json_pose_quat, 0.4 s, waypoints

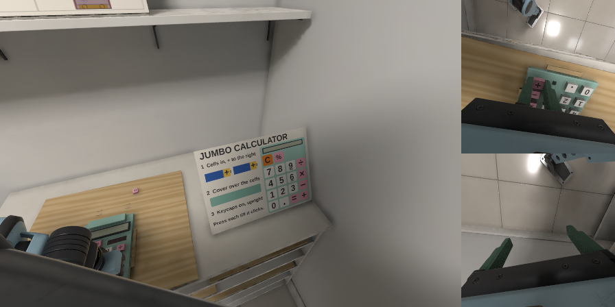R 40 -338 445, 1 0 -100, 62 79 0, 110. L 190 357 852, 0 -1 -100, -49 87 -1, 21. Base. Head 12 41. Camera 111 18 1439, 74 16 -66, 21 -98 0
{"right": {"position": [0.040, -0.338, 0.445], "rotation": [0.002, 0.328, 0.945, 0.002], "gripper": 0.110}, "left": {"position": [0.190, 0.357, 0.852], "rotation": [0.000, -0.256, 0.967, -0.008], "gripper": 0.021}, "base": [0.000, 0.000, 0.000], "head": [0.210, 0.715]}

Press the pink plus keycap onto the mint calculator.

{"left": {"position": [0.190, 0.357, 0.844], "gripper": 0.000}}
